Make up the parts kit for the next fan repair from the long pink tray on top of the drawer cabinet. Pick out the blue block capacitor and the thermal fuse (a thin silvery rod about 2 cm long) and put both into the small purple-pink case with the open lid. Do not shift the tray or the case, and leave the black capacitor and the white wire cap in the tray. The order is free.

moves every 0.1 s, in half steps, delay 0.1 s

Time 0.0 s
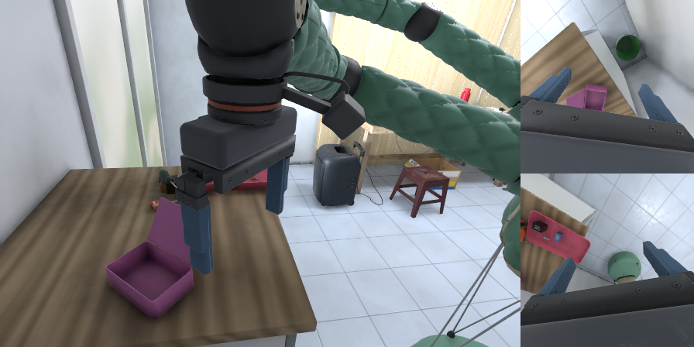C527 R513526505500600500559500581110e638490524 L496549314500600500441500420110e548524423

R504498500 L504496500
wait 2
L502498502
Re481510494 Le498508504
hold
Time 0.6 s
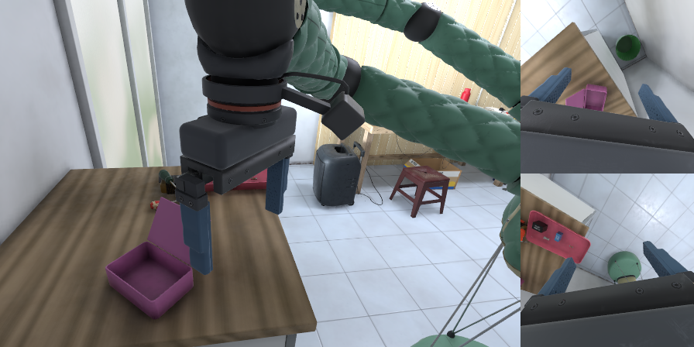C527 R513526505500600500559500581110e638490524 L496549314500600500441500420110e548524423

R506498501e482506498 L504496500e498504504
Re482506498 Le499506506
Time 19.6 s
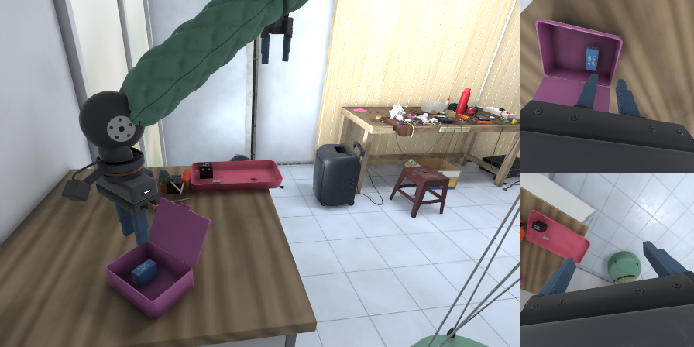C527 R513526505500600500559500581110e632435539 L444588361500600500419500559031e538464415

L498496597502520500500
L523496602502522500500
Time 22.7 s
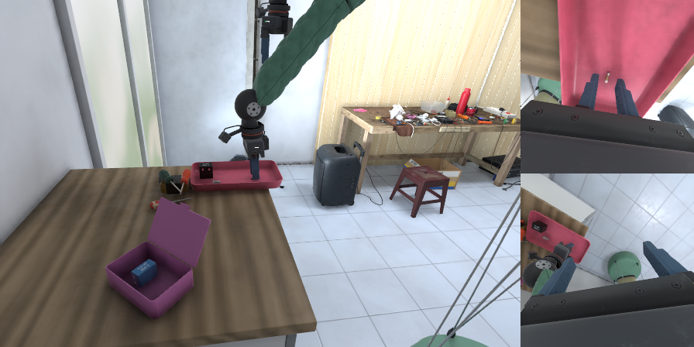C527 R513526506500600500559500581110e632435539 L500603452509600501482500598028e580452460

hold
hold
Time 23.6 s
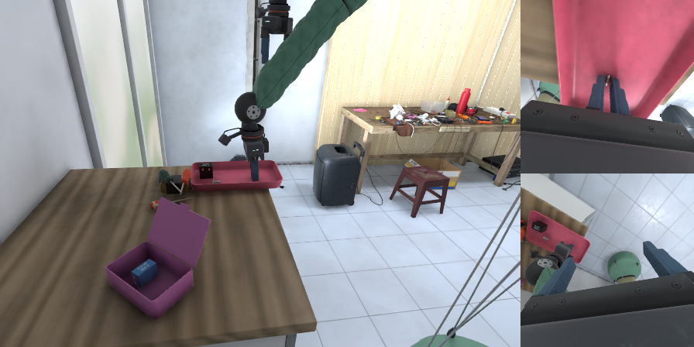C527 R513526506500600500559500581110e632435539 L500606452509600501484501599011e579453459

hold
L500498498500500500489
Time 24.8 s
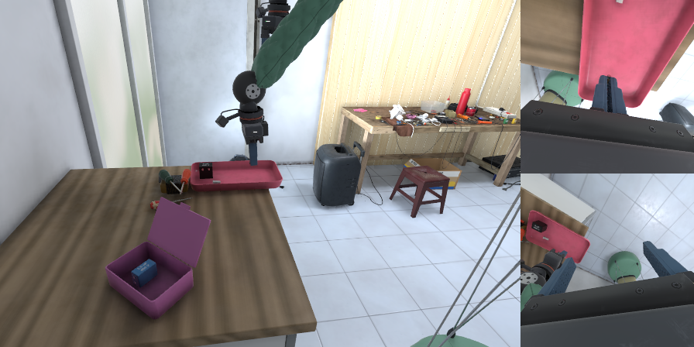C527 R514526506500600500559500581110e632435539 L498589447508600501485501599003e580441459

L466460405502514498500
L463470399500518498500
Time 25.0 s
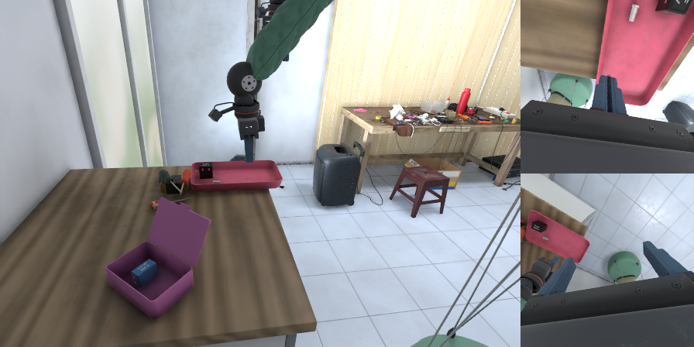C527 R514526506500600500559500581110e632435539 L495584437508600501489500599003e576435455

L461474395500520500500
L465474399500520500500
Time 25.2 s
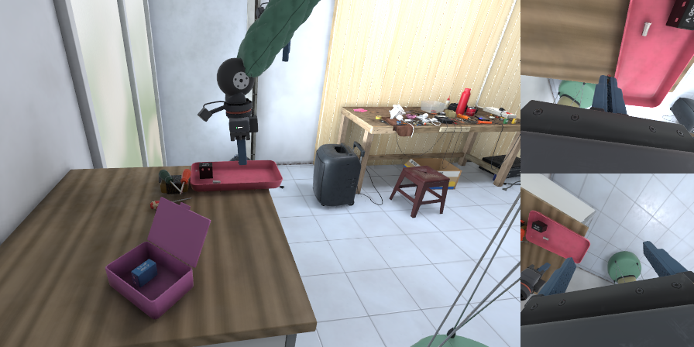C527 R513526506500600500559500581110e632435539 L490581426509600500497500600003e571433450

L465474399498520500500e452514460
L467474400498520502500e464530473
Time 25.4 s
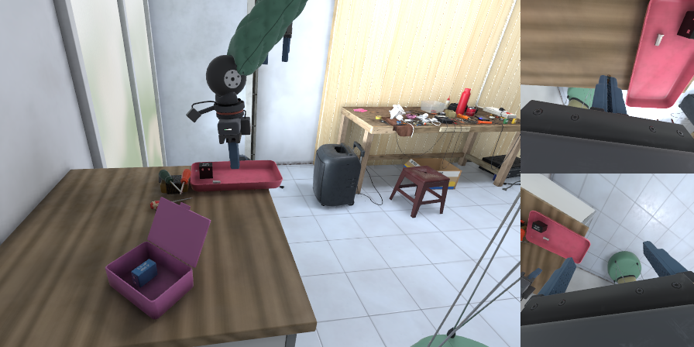C527 R513526505500600500559500581110e632435539 L486579416509600500504500600003e565431445

L467474398500520502500e466540477
L467474400500518500500e468552481
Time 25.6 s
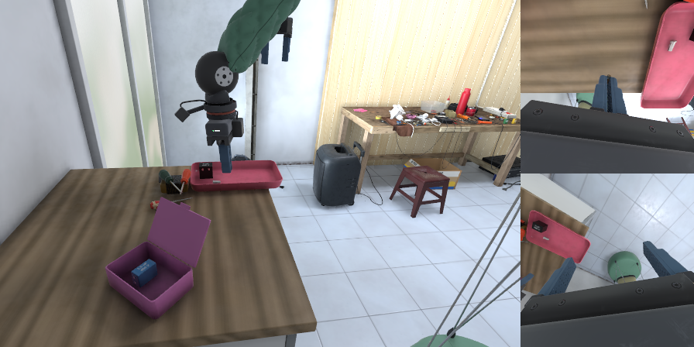C527 R513526505500600500559500581110e632435539 L482577404509600499512500599003e562430442

L465474403500518500500e466546475
L465474403500520500500e459538463
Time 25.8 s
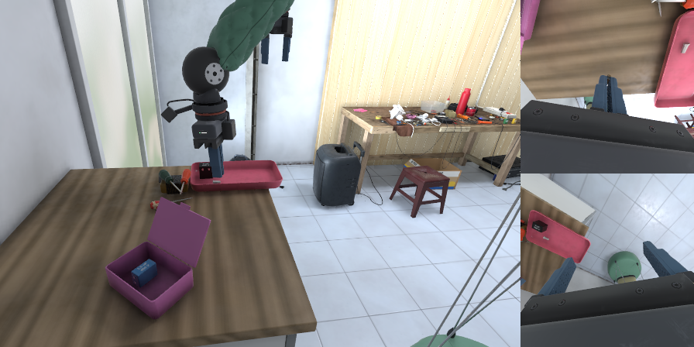C527 R513526505500600500559500581110e632435539 L478574394509600498519500598003e559433439

L465474401500520500500e463548469
L465474401500520500500e463544465
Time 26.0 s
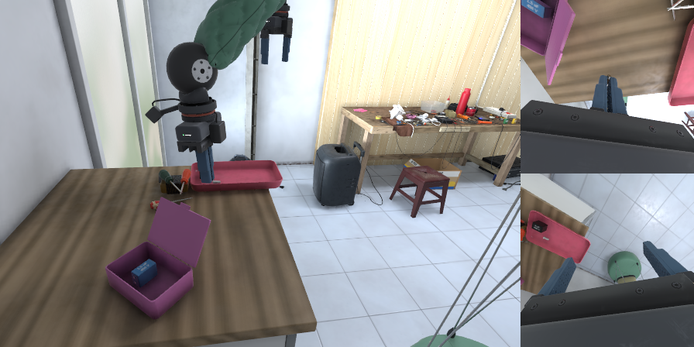C527 R513526505500600500559500581110e632435539 L474572383509600498526500597003e555435435

L465474401500520502500
L467474402500518502500
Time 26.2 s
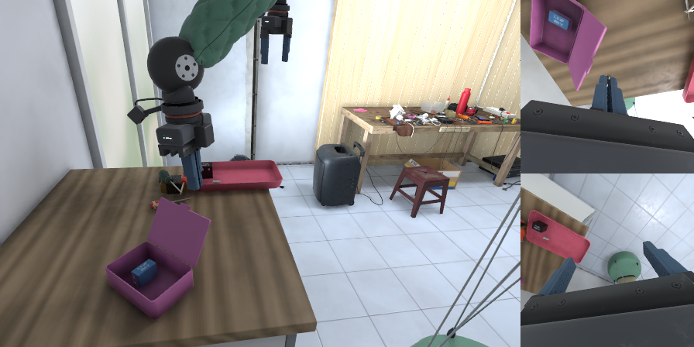C527 R513526505500600500559500581110e632435539 L470569372509600497533500594003e551437432

L467476400498518500500
L468492404498520500500
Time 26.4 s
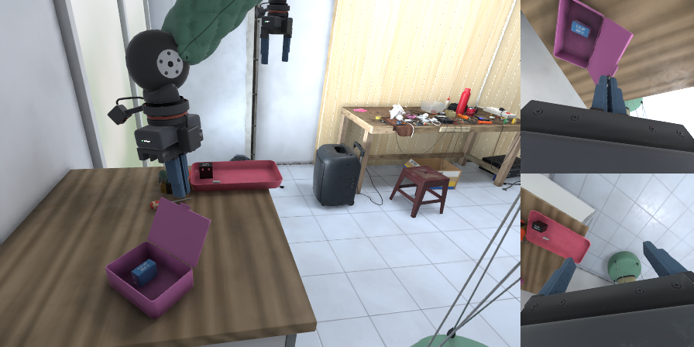C527 R513526505500600500559500581110e632435539 L466567361508600497540500592003e547437425

L468518406500520500500
L475548424500518502500
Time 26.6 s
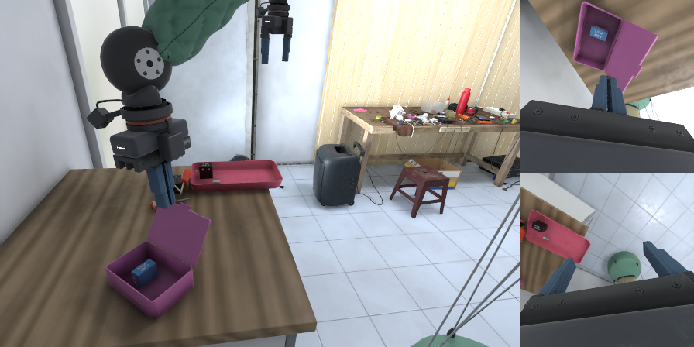C527 R513526505500600500559500581110e632435539 L462567351508600496547500588003e542438418

L484574451500516502500
L494582478500510502500
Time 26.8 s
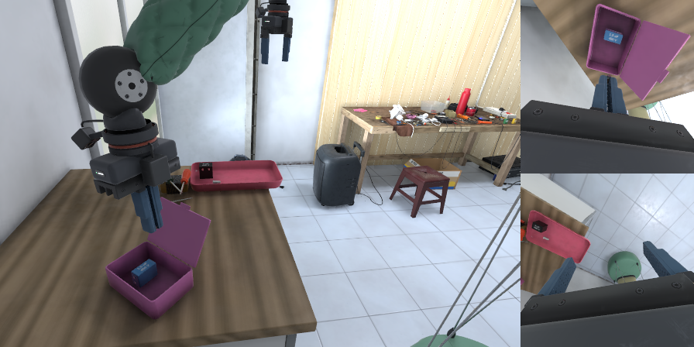C527 R513526505500600500559500581110e632435539 L459574343508600495552500585003e537442411

L501572494500506502500
L504554500
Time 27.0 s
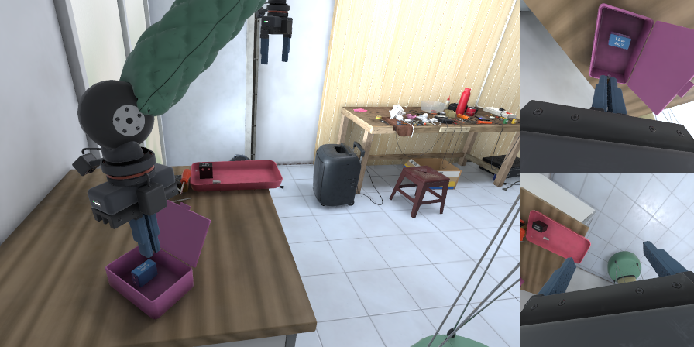C527 R513526505500600500559500581110e632435539 L458583341508600495555500583003e535449408

L504536502
L504518502
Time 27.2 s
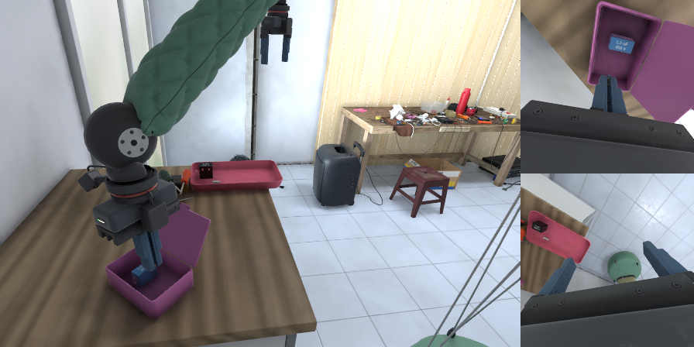C527 R513526505500600500559500581110e633435539 L458589341507600495556500583003e534454406

hold
hold
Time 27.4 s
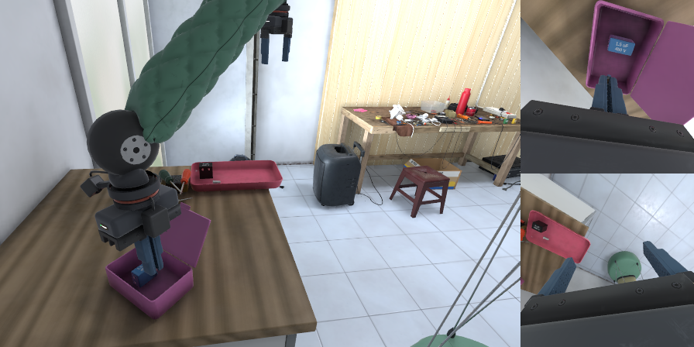C527 R513526505500600500559500581110e633435540 L459591342507600495556500583003e533456406

hold
hold
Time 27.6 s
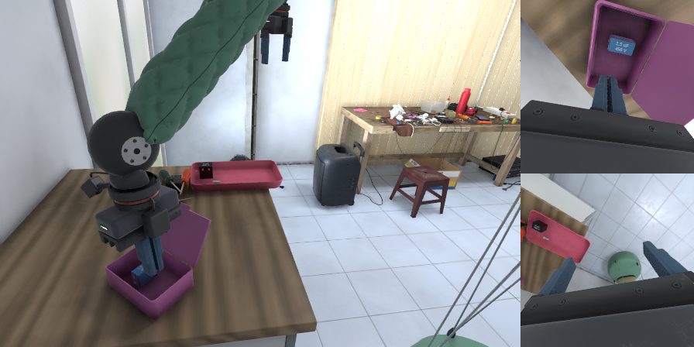C527 R513526505500600500559500581110e632435539 L459591342507600495556500583003e533456406

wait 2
L504492504
R504496500
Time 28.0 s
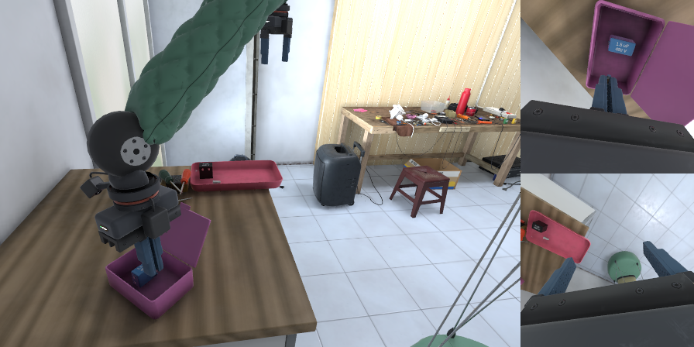C527 R513526505500600500559500581110e632435539 L459591342507600495556500583003e533456406

L504494502
hold
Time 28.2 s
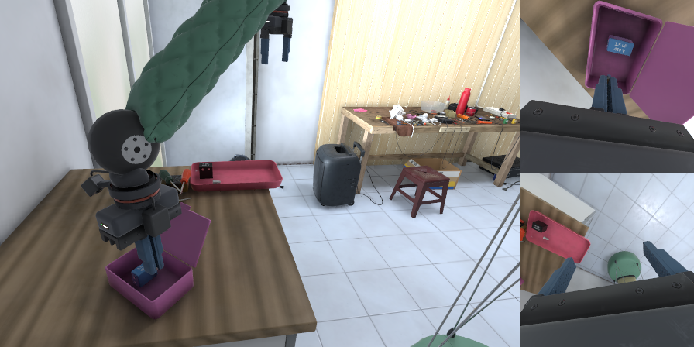C527 R513526505500600500559500581110e633435539 L459591342507600495556500583003e533456406

hold
L504510500e502550504
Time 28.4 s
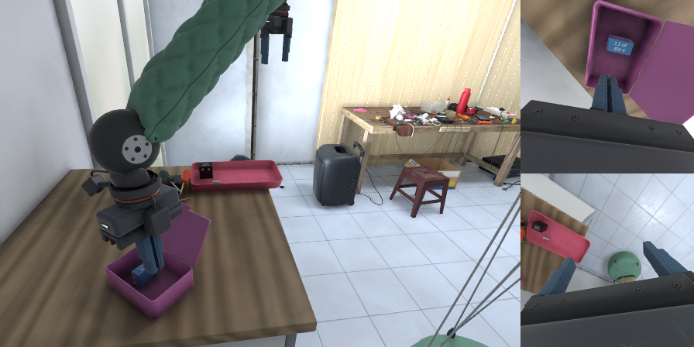C527 R513526505500600500559500581110e632435539 L459591342507600495556500583003e533456406

L504524500e505572508
L504538502e504574502
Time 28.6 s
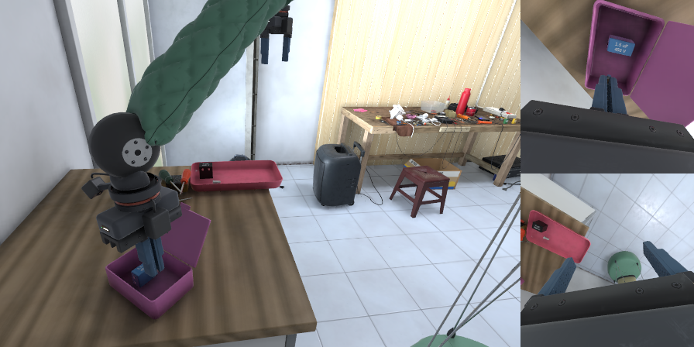C527 R513526505500600500559500581110e632435539 L459593342507600495556500583003e534458407

L502544502
L502540500
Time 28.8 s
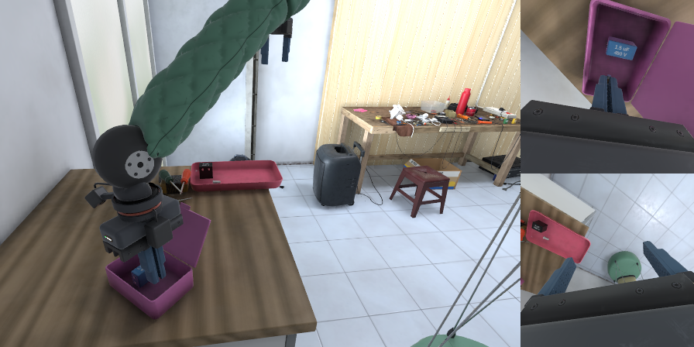C527 R513526505500600500559500581110e632435539 L459598342507600495556500583003e534463408

L502530498
L504520500
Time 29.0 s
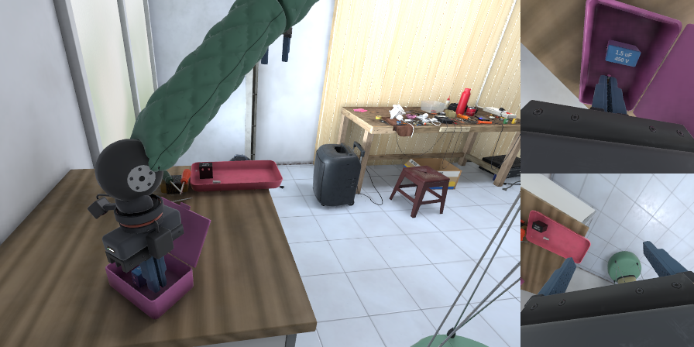C527 R513526505500600500559500581110e632435539 L459602342507600495556500583003e534467407

L504512500500500500512
L504504502
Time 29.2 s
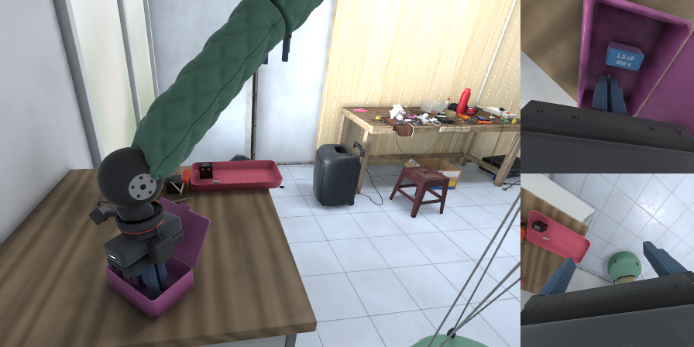C527 R513526505500600500559500581110e632435539 L459605342507600495556500583003e534469406

hold
hold
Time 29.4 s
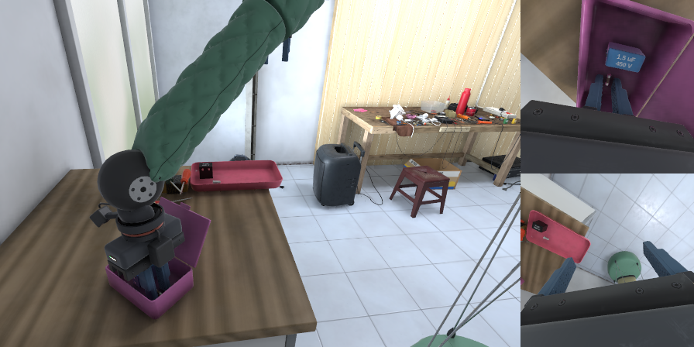C527 R513526505500600500559500581110e632435539 L459605342508600495556500583015e534470406

hold
hold
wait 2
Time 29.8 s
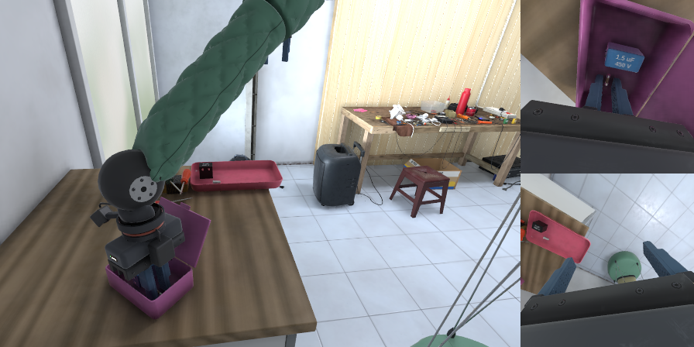C527 R513526505500600500559500581110e632435539 L459605342508600495556500583015e534470406

L504496498
hold
hold
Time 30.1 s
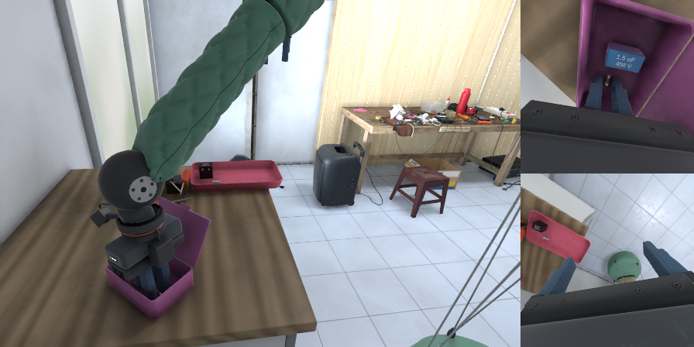C527 R513526505500600500559500581110e632435539 L459605342508600495556500583015e534470406

hold
L502476500
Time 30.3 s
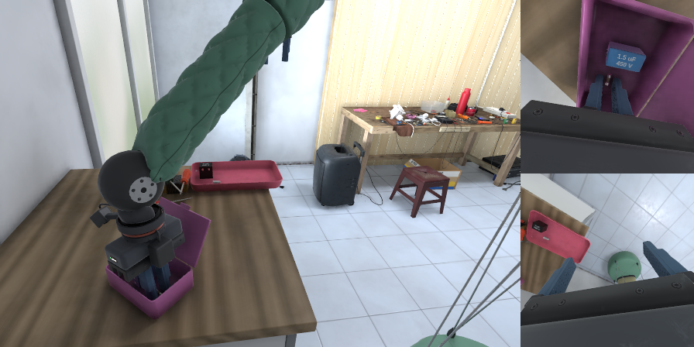C527 R513526505500600500559500581110e632435539 L459606342508600495556500583015e534470406

L502454500
L502428500
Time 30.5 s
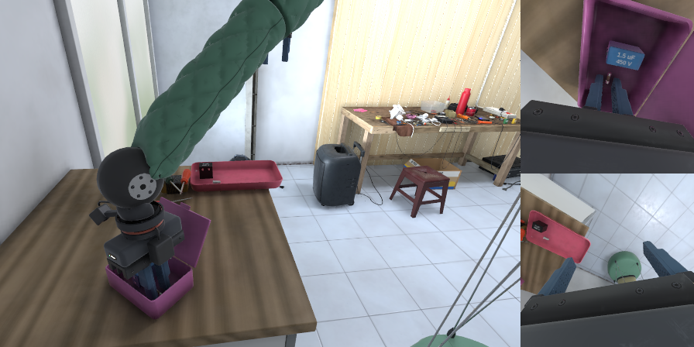C527 R513526505500600500559500581110e632435539 L459603342507600495556500583015e534469406

L504410498500500500525
L499400494
